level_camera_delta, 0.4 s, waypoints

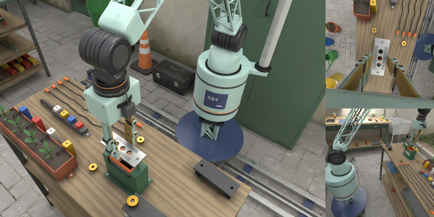R -124 645 484, 0 100 0, 62 0 79, 55. Base. Camera 1695, 0 71 71, 100 0 0

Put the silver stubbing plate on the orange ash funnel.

R500548500500500500487
